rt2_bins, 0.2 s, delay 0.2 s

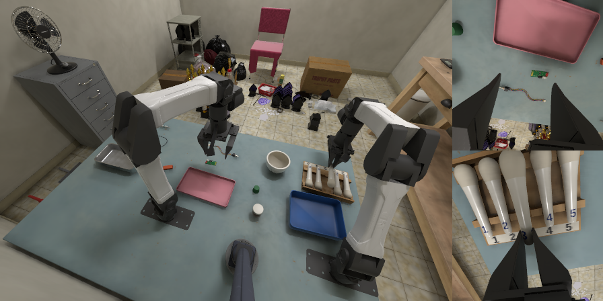R 423 -276 63, -16 1 -99, 4 100 0, 14. L 269 175 154, -2 0 -100, -2 100 1, 75. Camera -87 23 641, 61 19 -77, 30 -95 0

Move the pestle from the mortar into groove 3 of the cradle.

0 126 128 121 128 132 128 241 128 128 128 128 128 128 0
